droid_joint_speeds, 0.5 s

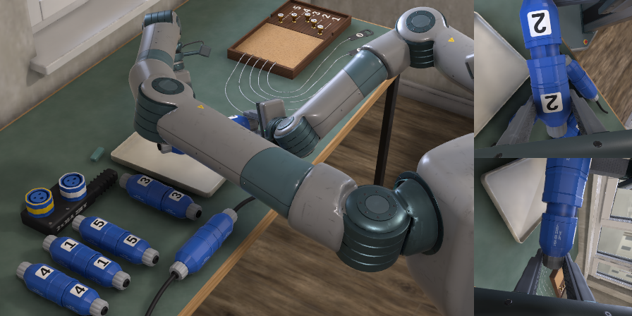R joints 97 -12 -110 97 -143 94 28, 658 184 164, 88 -2 -47, 47 -1 88, 34. L joints 98 34 -105 59 112 -111 115, 647 351 160, -47 1 -88, -88 0 47, 57. Torso joints 614. Camera -668 791 1229, 72 -31 -63, -39 -92 0

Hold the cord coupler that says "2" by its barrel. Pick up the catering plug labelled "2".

[0.01, 0.02, 0.00, 0.02, 0.00, 0.00, 0.00, 0.81, 0.04, 0.00, -0.10, -0.04, 0.06, 0.02, -0.05, 0.56, -0.003]
